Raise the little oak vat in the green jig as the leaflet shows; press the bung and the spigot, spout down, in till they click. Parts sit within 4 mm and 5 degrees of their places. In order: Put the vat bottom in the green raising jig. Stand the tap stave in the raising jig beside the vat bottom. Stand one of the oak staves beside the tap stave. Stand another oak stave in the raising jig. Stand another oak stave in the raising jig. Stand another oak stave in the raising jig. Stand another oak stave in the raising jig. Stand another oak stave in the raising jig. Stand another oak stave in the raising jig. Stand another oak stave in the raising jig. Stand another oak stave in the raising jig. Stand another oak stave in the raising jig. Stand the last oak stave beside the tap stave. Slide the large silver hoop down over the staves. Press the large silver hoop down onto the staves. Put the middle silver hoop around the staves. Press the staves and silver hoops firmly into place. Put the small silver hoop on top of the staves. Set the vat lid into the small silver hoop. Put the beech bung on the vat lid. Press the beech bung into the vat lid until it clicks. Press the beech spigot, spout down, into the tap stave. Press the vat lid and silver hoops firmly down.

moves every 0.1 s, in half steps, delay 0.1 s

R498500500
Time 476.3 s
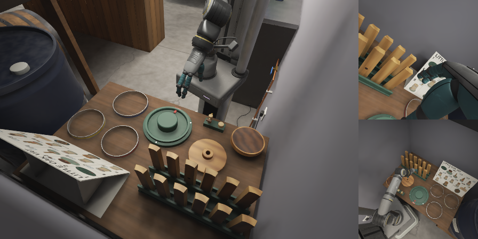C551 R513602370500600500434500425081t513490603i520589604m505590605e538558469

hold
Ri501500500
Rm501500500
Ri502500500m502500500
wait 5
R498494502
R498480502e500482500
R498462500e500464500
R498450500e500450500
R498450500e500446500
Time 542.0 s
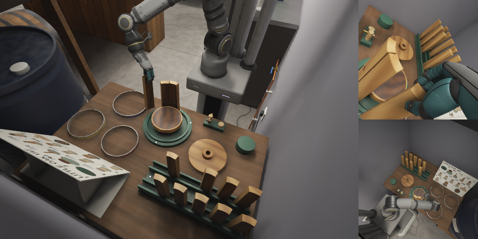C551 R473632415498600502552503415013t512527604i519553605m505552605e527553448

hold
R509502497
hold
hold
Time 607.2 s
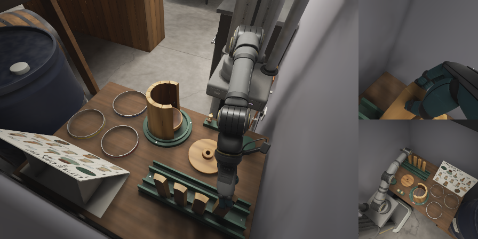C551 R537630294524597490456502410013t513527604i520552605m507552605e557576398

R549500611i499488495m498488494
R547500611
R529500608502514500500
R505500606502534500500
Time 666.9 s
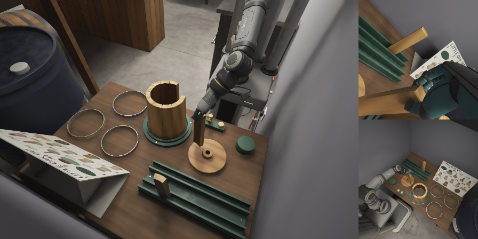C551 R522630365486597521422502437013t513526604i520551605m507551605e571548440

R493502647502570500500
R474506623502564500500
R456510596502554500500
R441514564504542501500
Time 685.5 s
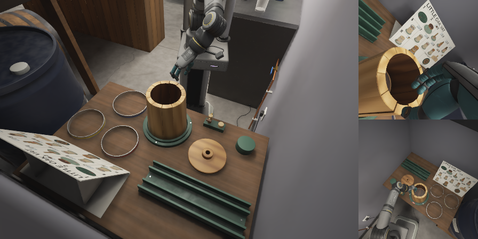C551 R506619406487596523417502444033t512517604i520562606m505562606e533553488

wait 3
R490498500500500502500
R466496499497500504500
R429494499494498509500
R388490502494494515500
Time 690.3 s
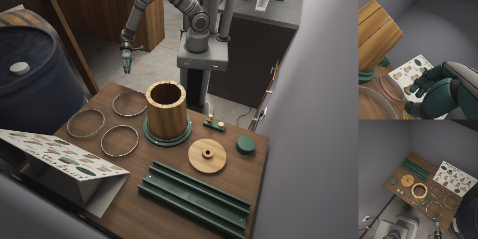C551 R439658457503579439503439421014t513527603i520552605m505553604e479573508

R498588498t500497501e461568502
R500576498
R500564500
R500542500
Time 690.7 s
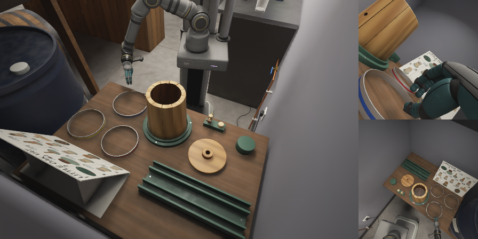C551 R438676457505580440506440420020t513523604i520555605m505555605e471588508

hold
R500506498500500500500
hold
hold
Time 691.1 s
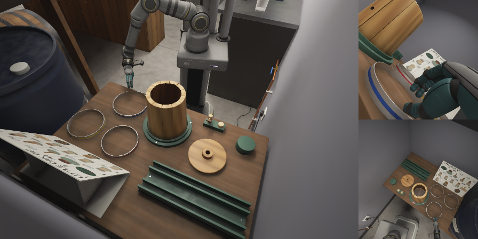C551 R438680457505580440506440420020t513523604i520555605m505555605e470590508

hold
R500518498
R500536500
R500552500
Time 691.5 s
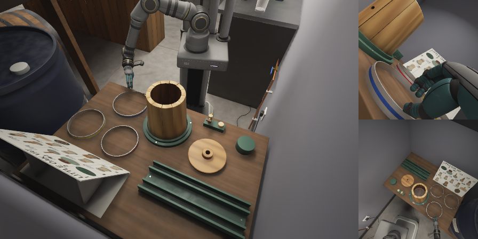C551 R438681457505580440506440420020t513523604i520555605m505555605e470591508

R502552500
R502538500
hold
hold
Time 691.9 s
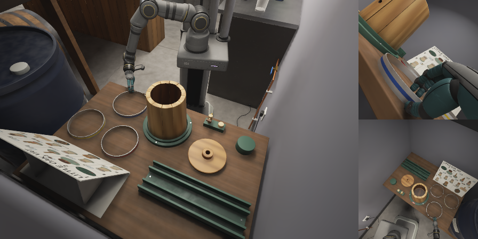C551 R438688457505580440506440421016t513527604i520555605m505555605e467597508

R501506496t500499501i500499500m500497500
Rt500500501i500497500m500495500
Rt500500502m500495500
Rt499500502i500497501m500495500
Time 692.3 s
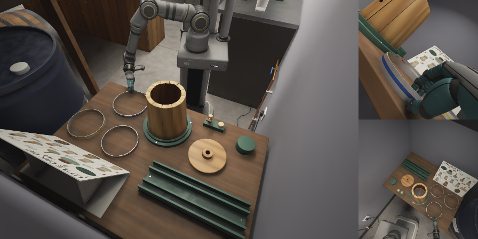C551 R438689457505580440506440420009t513531603i520553605m505551605e467598508

Rt499501501i500497501m500496500
Ri500496500
Rt500501499i500498499m500498499
Rt501508497i499495498m500495497
R500498498t501515494i499493497m500492495
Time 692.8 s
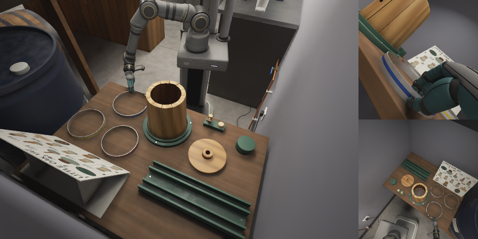C551 R438689457505580440506440420004t513533604i520550605m505548606e467598508

R500478498t502516493i499492497m499491495
R500456498t502516493
R500434498
R502424498m500491495
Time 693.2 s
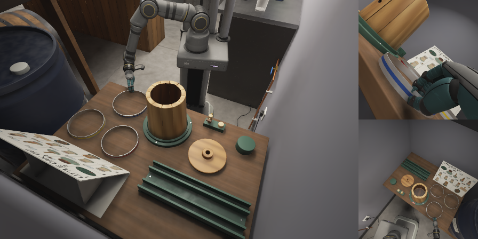C551 R438685457505580440506440420001t513535603i520549605m504548605e469593508

R502424500
R500432500
R500454500
hold
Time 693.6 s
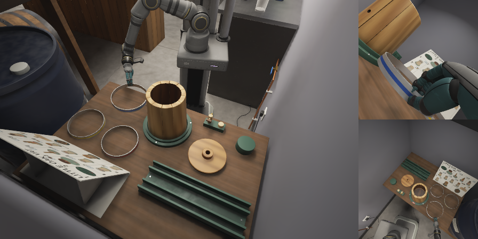C551 R438674457505580441506440420001t513535603i520549605m506548605e472586508

hold
hold
hold
R500468498498498500500
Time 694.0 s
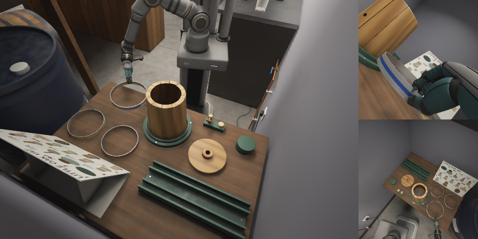C551 R438672457505580440506440420001t513535603i520549605m506548605e473584508

R501434496
R501398496496496499500
R503376494496496497500e551426510
R503364494496494497500
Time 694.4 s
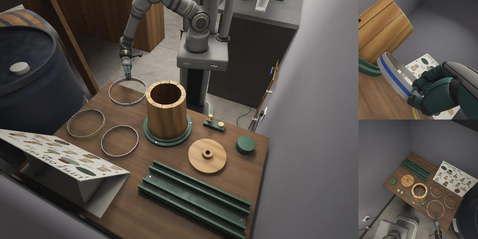C551 R438661457506580440507440421001t513535603i520549605m506548605e478575508

R503358494496494497500
R503358494496494497500
R503360492496496497500
R512366486494494497500
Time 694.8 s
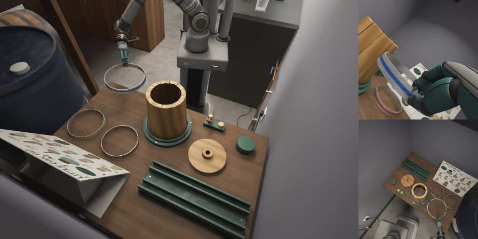C551 R439640456508579439508439421001t513535603i520549605m506548605e486566509

R524378477
R544410463496494499500
R558444453498494500500
R568480444498492500500
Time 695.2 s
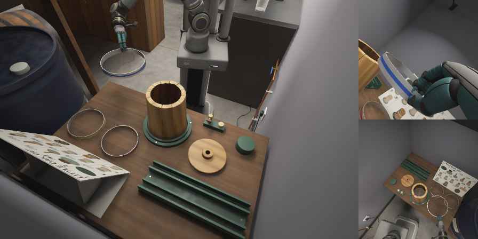C551 R442620453511578438510437423000t513535603i520549605m506548605e497558509

R572500441
R574512441498494500500
R574516441498494500500
R574516441
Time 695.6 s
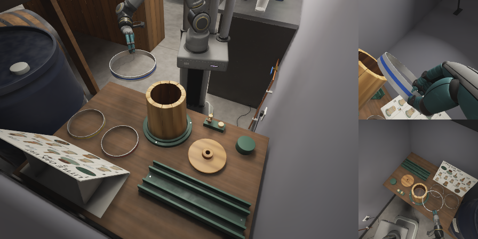C551 R454618444513578438513437423000t513535603i520549605m506548605e504554508

R574518441500494500500
R574518443
R574518443500494500500
R574516443
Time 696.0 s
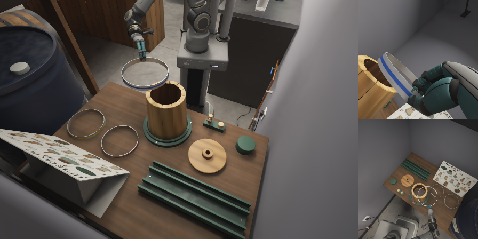C551 R466621434515578439515437424001t513535603i520549605m506548605e508552506

R574516443498494500500
R570516444
R562514451498494500500
R544510466
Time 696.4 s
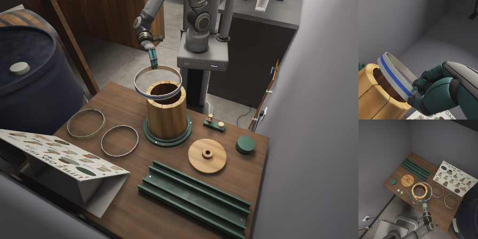C551 R479624424516577439517437424001t513535603i520549605m506548605e511552504

hold
hold
hold
hold
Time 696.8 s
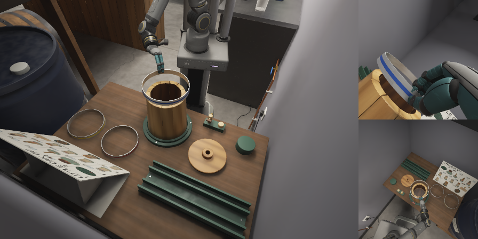C551 R484625420517577439519437425001t513535603i520549605m506548605e512552503

R501498494508500501500
R502496490514500502500t503515494m499490495
R502498488519500505500
R502500488517500505500
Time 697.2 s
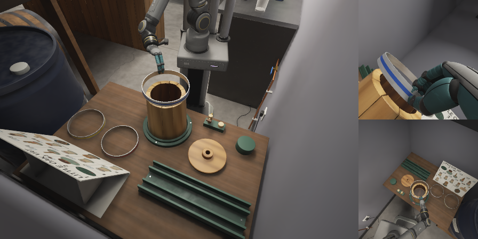C551 R484625419517580442519440423001t513535603i520549605m506548605e513551503

R499506494
R498514498506502501500
R498518502500502500500t503514494
R497520504
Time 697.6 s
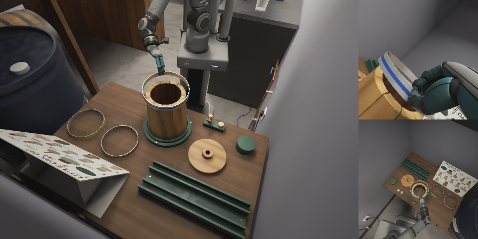C551 R484626418515584449520447418000t514535603i520549605m506548605e514551503

R497518506494500499500t503513494i499494498m499491495
R497518506494500499500
R497516506492500497500
R497516504492500497500
